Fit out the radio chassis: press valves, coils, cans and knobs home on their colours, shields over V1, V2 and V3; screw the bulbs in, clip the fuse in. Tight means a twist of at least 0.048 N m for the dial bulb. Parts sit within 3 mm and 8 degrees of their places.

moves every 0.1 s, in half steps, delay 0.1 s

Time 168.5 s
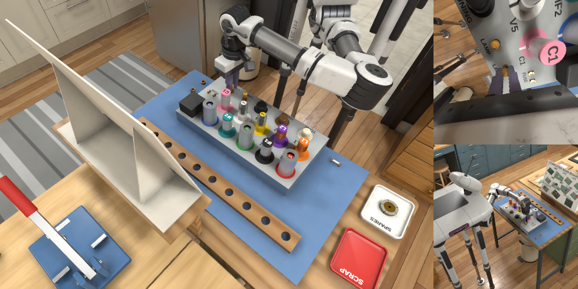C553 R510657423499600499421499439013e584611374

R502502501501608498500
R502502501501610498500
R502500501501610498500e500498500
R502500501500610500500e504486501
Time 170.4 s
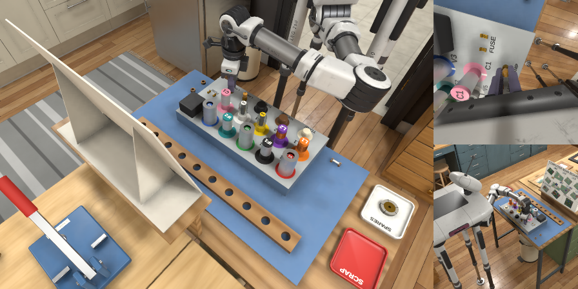C553 R510657423499600500526500597018e584612374

hold
R500500500500486500500
R500500500500460500500
R500500500500430500500
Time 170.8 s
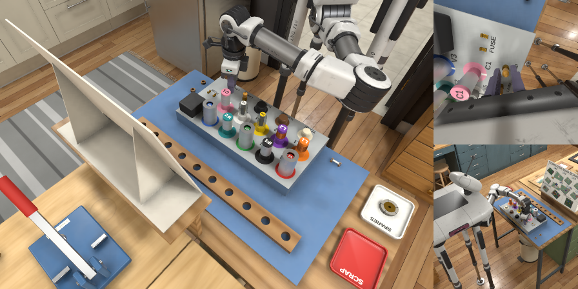C553 R510657423499600500522500598022e584612374

R500500500498406499500
R500500500498394499500
R500500500500390500500
R500500500499388502500
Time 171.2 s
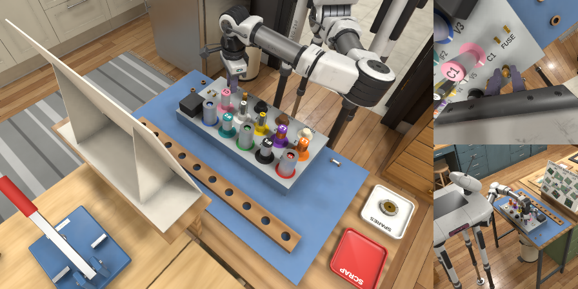C553 R510657423500600499452501588022e585606374

R500500500499388502500
R500500500500390500500
R500500500502390501500
R500498500502390501500
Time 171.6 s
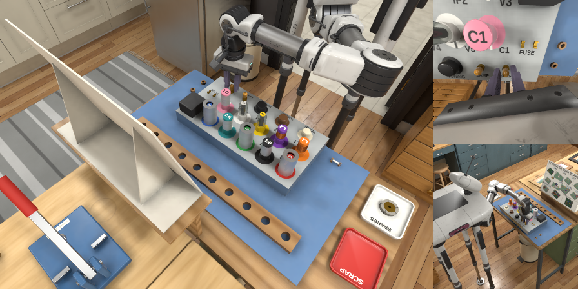C553 R510657423500600499403500526022e586600376

R502500501500390500500
R500500500500388500500
R500500500500388500500
R501498498500390500500
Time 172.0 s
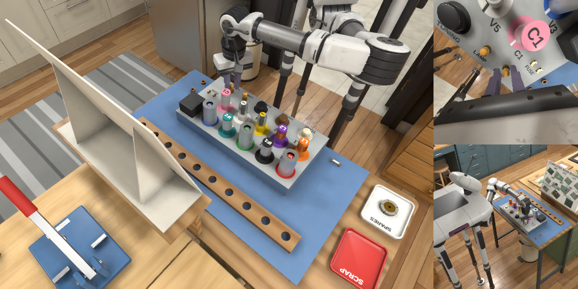C553 R510657423499600499415499448022e587592377

R500500500500390500500
R500500500500388500500e499498502
R500500500500388500500e501506498
R498500499499390502500e500502500
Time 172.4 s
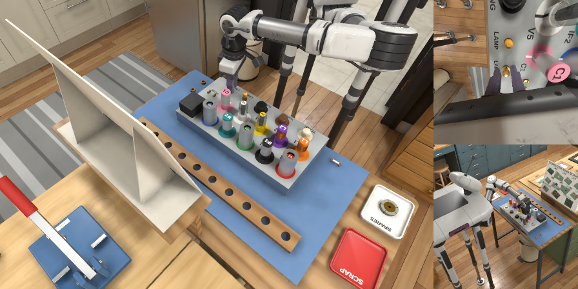C553 R510657423500600500479500402022e587589378

R500500500499390502500e500502500
R499500502500390500500
R500500500500390500500e498504499
R500500500500390500500e500506497
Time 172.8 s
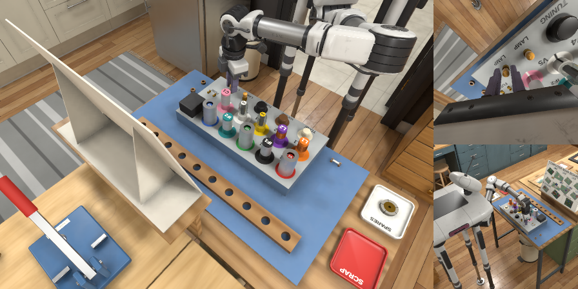C553 R510657423500600499556500417022e587589379

R500500500500388500500e500506497
R500500500500388500500e500506497
R500500500500390500500
R500500500500390500500e502480507
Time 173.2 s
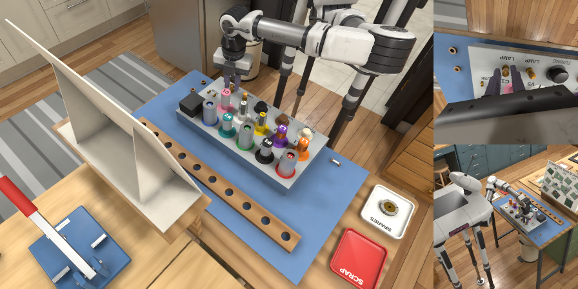C553 R510657423499600500599501483022e587589378

R500500500500388500500e500500500
R500500500500414500500e500510497
R500500500500456500500
hold
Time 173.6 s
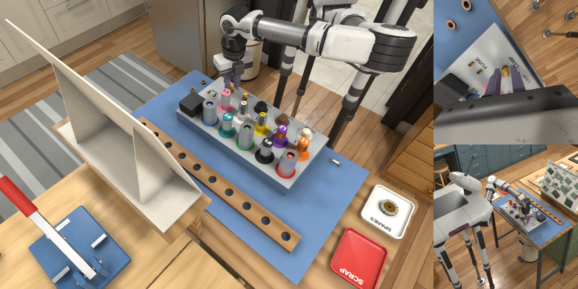C553 R510657423499600500587501549022e587589379

hold
R500500500500502500488
hold
hold
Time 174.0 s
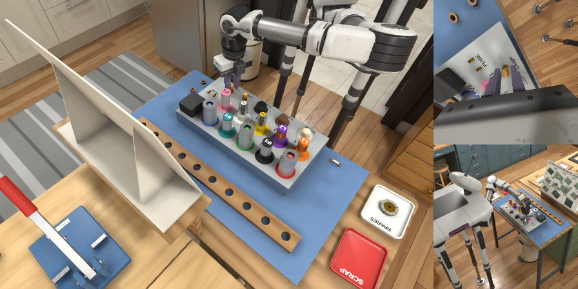C553 R510657423499600500586501550019e587589379

hold
hold
hold
R500500500500514500496
R500500500500540500500
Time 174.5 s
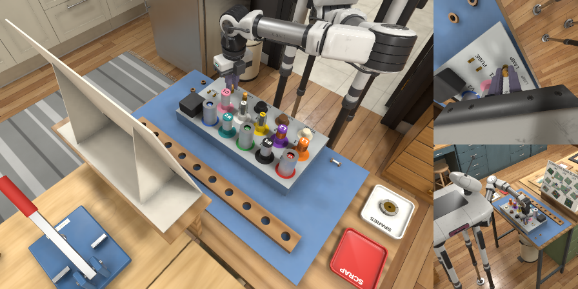C553 R510657423499600499588501547013e587589379

R500500500500570500500
R500500500500594500500
R500500500500608500500
R500500500500612500500e493542489
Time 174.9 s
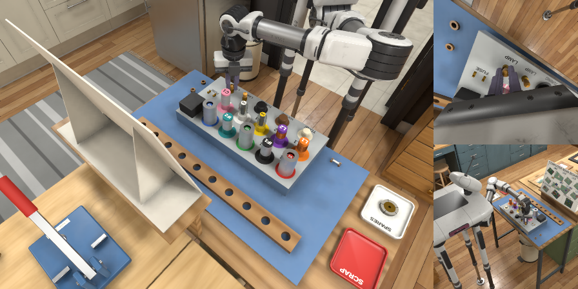C553 R510657423500600499600500497013e587593377

R500500500500612500500
R500500500502612501500
R502500501502612501500
R502500501500614500500
